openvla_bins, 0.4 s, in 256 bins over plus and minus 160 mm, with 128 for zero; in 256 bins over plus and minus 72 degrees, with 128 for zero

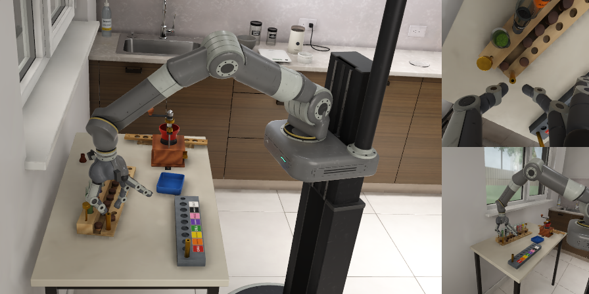R -341 179 1678, -4 87 49, 76 -29 58, 27, tips 0 -26 176, 30 119 162, 0 24 178, -30 122 160. Base. Camera 1059, 9 -89 -45

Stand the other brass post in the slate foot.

123 131 131 128 128 128 44 128 128 128 128 127 129 128 128 128 128 127 129 128 128 128
